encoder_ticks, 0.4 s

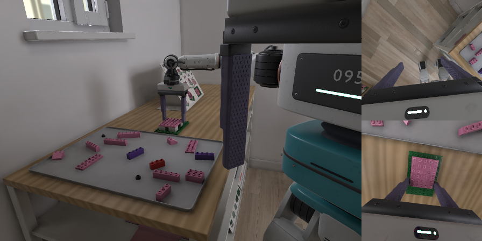R joints 92 123 -92 90 -92 90 -72, 142 -693 39, 0 -1 -100, 64 -77 1, 86. L joints 113 26 -81 90 -68 109 -111, 428 104 264, 0 0 -100, 0 -100 0, 128. Torso joints 278. Base. Camera 582 201 386, -44 -83 -34, -88 48 -3
3099,3444,1005,3074,1004,3074,1224,86,3338,2349,1129,3077,1276,3283,790,128,278,0,0,2048

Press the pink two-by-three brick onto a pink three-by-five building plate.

3088,3442,1042,3080,1010,3101,1243,86,3338,2349,1129,3077,1276,3283,790,128,278,0,0,2048
